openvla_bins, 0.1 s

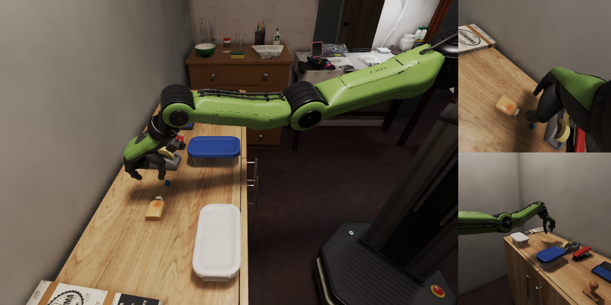R -204 60 594, 2 73 69, -100 2 1, 25, tips 15 19 124, 15 75 125, 6 44 74, -10 40 66. Camera 1327, -3 -77 -64

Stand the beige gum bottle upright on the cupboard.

128 133 132 128 128 128 67 128 128 128 128 128 128 128 128 128 128 128 128
